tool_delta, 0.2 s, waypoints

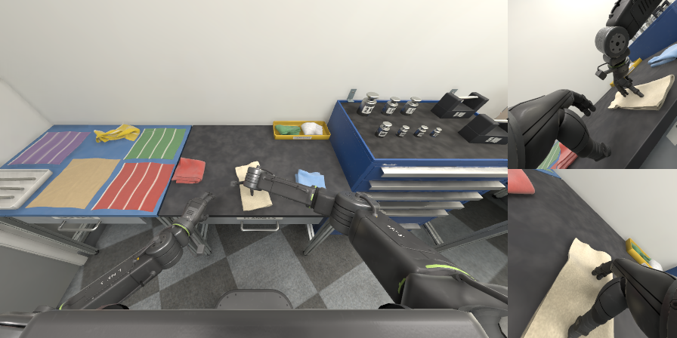R -4 631 436, -1 100 1, 5 -1 100, 81, tips 13 -10 103, 20 88 104, 5 89 105, -8 33 56, -18 33 50. L -161 557 287, 18 82 55, -25 57 -78, 57, tips 13 -4 104, 20 -74 106, 5 -74 105, -8 -34 55, -18 -33 50. Base. Head 0 50. Camera 1449, 0 77 64, 100 0 0

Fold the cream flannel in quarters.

R499492501500499514500t500500499i500500500m500500500l500500499 L500500500500500500501t500500500i500500500m500500500r500500500l500500500 B500500500 E501500
